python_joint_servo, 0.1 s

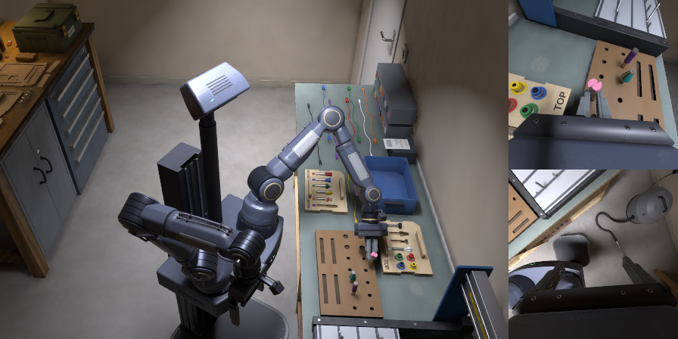R joints -27 -11 -21 97 -24 96 5, 312 -318 358, 0 0 -100, 0 -100 0, 110. L joints 55 40 39 107 9 28 -87, 491 233 75, 37 -62 -69, -80 -60 10, 11. Torso joints 537. Base. Camera 686 -892 1426, -39 64 -66, 85 52 0
right.servo_j([-0.472, -0.195, -0.364, 1.686, -0.418, 1.672, 0.081])
right.gripper.move(0.110)
left.servo_j([0.959, 0.696, 0.687, 1.872, 0.150, 0.486, -1.526])
left.gripper.move(0.011)
torso.move(0.537)
base.move(0.000, 0.000, 0.000)

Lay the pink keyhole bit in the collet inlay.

left.servo_j([0.789, 0.597, 0.494, 1.823, 0.144, 0.530, -1.252])
left.gripper.move(0.008)
